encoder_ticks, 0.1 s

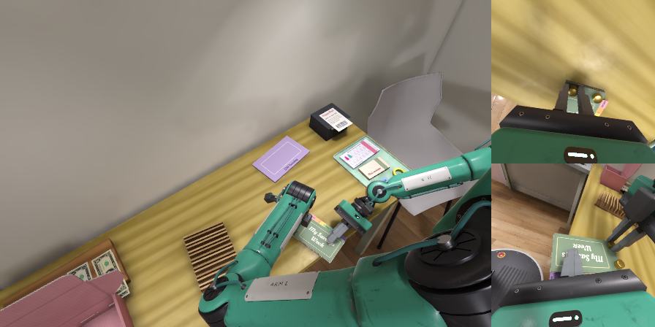R joints 12 26 -66 90 -95 30 -105, 336 62 28, 0 87 -49, 87 24 43, 0. L joints 37 33 -82 97 42 -74 -92, 435 133 30, 1 -1 -100, 35 -94 1, 18. Torso joints 845. Base. Camera 134 479 983, 52 -31 -80, -59 -81 -6
2181,2349,1296,3069,972,2385,848,0,2471,2429,1115,3153,2530,1208,999,18,845,0,0,2048

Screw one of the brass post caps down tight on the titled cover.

2182,2348,1295,3066,964,2382,853,0,2521,2432,1038,3153,2562,1242,728,0,844,0,0,2048
